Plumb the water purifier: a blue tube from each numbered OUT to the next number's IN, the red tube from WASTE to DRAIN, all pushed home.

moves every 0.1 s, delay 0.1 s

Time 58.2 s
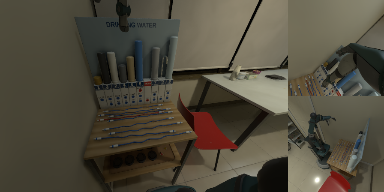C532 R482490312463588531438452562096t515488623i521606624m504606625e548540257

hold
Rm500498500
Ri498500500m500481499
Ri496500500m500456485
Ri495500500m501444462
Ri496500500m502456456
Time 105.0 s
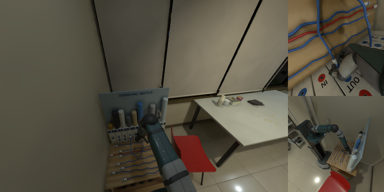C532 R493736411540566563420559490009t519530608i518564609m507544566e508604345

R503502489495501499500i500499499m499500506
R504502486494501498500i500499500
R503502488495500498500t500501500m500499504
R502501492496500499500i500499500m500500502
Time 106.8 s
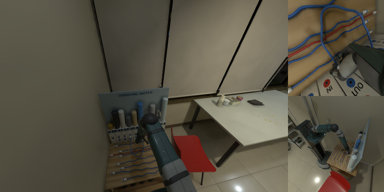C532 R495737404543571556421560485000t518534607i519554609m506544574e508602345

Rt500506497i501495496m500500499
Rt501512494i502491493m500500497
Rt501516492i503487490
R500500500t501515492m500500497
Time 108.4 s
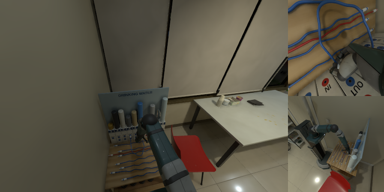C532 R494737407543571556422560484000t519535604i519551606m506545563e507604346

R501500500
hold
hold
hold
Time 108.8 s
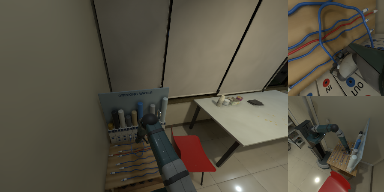C532 R495737406543571556421560485000t519535605i519551607m506545563e508603345

hold
Rt500509496i502493495m500500502
Rt499500500i499505499m500499503
Rt499493501i498514500m500499510
Rt499491502i498515501m500499506
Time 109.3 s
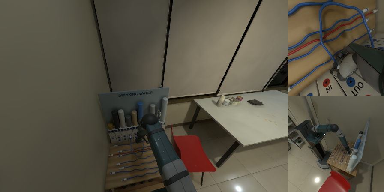C532 R495737406543571556421560485000t518535605i519554607m506544565e508603345

Rt499491502i498512501
Rt499497500i499505500m500500502
Ri500501500m500500504
Rt500501499i500499500
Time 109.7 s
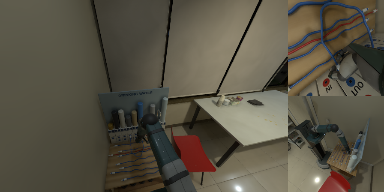C532 R495737406543571556421560485014t517527607i517567608m506544571e508603345

hold
R500499500
R499496498
R499492496
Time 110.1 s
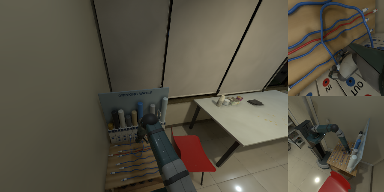C532 R495737406543571556421560485013t517527606i517566608m506544574e508603345

R499486492
R501481490501502502500
R510481489504511506500
R521485488506519510500
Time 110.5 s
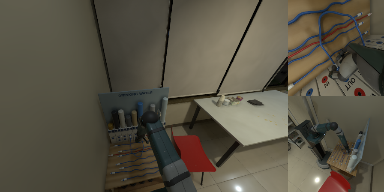C532 R495730402543571556420558488013t517527606i517566608m506544574e508597343

R530493488508526514500
R535501488509530517500
R538509488510532519500
R538513488511531520500
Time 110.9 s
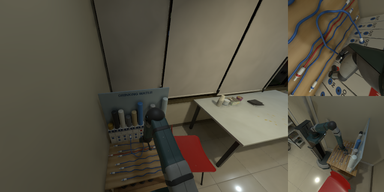C532 R508729397547575546412538529013t517527606i517566608m506544574e514591343

R535514488510528519500
R531512489509524517500
R526510491508520514500
R521509493507516512500
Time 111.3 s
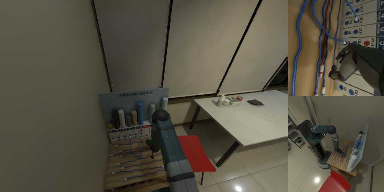C532 R521734391543582539425509565013t517527606i517566608m506544574e523598348

R515506495506511509500
R511504496504508506500
R506503498
R503501500
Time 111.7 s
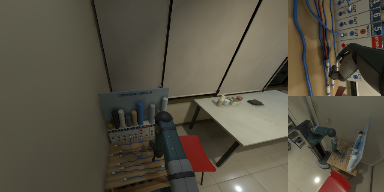C532 R527737389539584538436495576013t517527606i517566608m506544574e528604350

hold
R500500500500500500500
hold
Rt501504500i501495500
R500501500501498498500
R501503500501497496500t500504500
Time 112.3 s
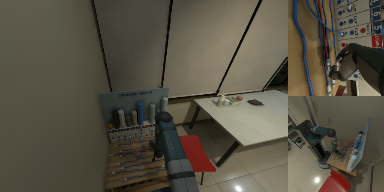C532 R527737389539584538436495577012t517528606i517566608m506544574e528604350

R501506500501496495500t500503500i500498500
R501507500501496495500
R500508500501496495500t500499499i500498499m500500499
R500508500500497496500t500503498i501493497m500500497
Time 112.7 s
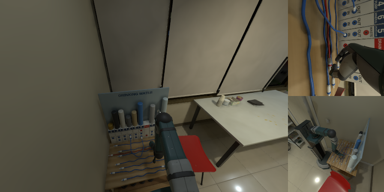C532 R528739389542581542431498573005t518532606i518561608m506544574e528607350

R500508499500498498500t500500499i500498499m499500500
R500506500t501506498i501495498m500500498
R499504503t500499502i499504502m500500502
R499502506
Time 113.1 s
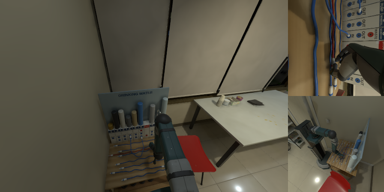C532 R528742389543579544429500570002t518534605i519558606m506544573e528610351

R498501509i499504502
R498500511
R498499510t500499501
R499500506i500500499
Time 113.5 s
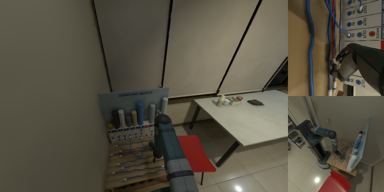C532 R527743393543579544429500570004t518533606i518561608m506544574e527610351

R500500500
R501500495
R502500490t500501499
R503500486
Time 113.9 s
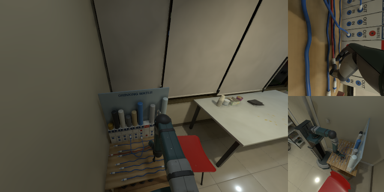C532 R527743394543579544429500570005t518532607i518561607m506544574e527610351

R503500484
R503500483
R503500485
R503500487
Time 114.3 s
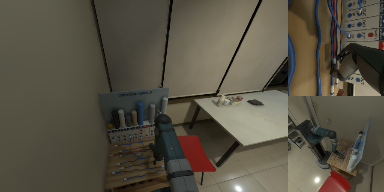C532 R528743388543579544429500571005t518533606i518561607m506544574e528611351

R503500490500500500500i500499501
R502500493
R501500500
R499501505
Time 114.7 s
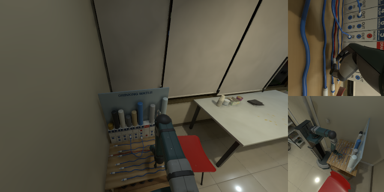C532 R529742382543579544429500571004t518533606i518561608m506544574e528611351

R498501509
R498500511
R498500511i500500499
R498500511
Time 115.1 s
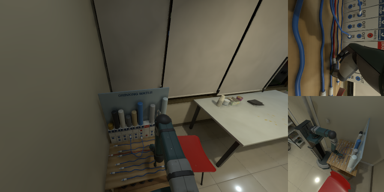C532 R529743386543579544429500571004t517533606i518561608m506544574e528611351

R498500509
R499499506
R499497503
R500495501
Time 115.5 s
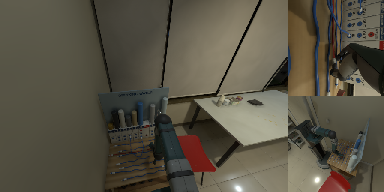C532 R528743389543579544429500571004t517533606i518561608m506544574e528610351

R500493500500501501500
R500493500500502502500
R500494500499503504500
R499496499499504505500
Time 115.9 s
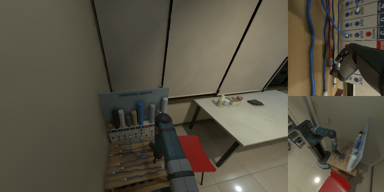C532 R528740390543580543430499571004t517533606i518561608m506544574e528608351

R499497499499504504500
R500498500499503504500
R500499500499503503500
R500499500500502502500
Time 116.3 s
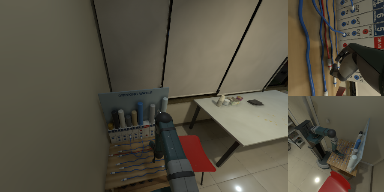C532 R527739389540583539434496575004t517533606i518561608m506544574e528606350

hold
hold
hold
R500504500498499499500t500495500i499505500
R500509499497498498500
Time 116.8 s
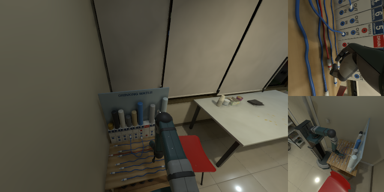C532 R527739389539584539436494576004t517533606i518561608m506544574e528606350

R500512498497498497500
R500512498498498498500
R500510499
R500507500
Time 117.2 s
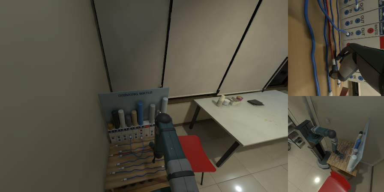C532 R527743388541584537434500575011t517528606i517566608m506544574e528609351

R500504500
hold
R500502500499500500500
hold
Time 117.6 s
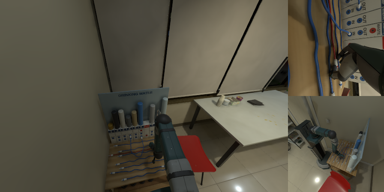C532 R527744389540584537433499575011t517528606i517566607m506544574e528610351

hold
hold
Rt501505500i501496500
hold
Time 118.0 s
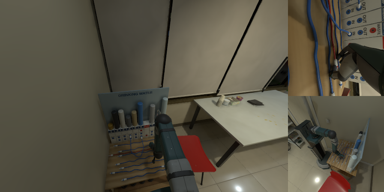C532 R527744389540584536434500575011t517528606i517566607m506544574e528610351

Ri500496500
Rt500503500i500495500
Ri501495500
Rt500502500i500499500
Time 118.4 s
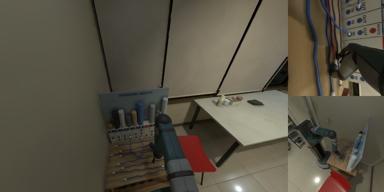C532 R527744389540584536434500575007t517532607i518564608m506544574e528610351

Rt501500499i501497498
Rt501507496i502490495m500500497
Rt502513492i503484491
Rt502516491i504483490m500500497
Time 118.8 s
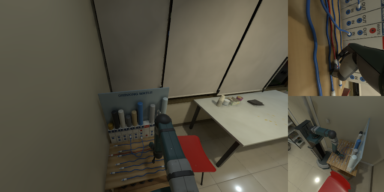C532 R527744389540584537434499575004t518534606i518562607m506544574e527610351

Ri503484492m500500497
R502498498m500500497
R501492498t501515492m500500497
R499484501498497497500t501516491i503484491m500500497
